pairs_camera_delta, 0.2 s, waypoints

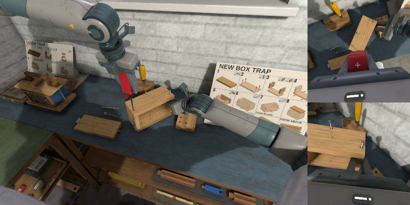R 78 0 805, -40 -5 92, 85 -39 35, 19. L -92 -57 591, 14 53 84, 90 29 -33, 42. Base. Camera 636, -4 -71 -70

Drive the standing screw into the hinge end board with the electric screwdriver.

R: position x=-1 y=-1 z=+1 rotation rx=+0.2 ry=-0.3 rz=+0.0 grip=-19 | L: position x=+0 y=+12 z=+13 rotation rx=-0.6 ry=+0.8 rz=+0.5 grip=-9 | base forward=+0 left=+0 turn_left=+0.0
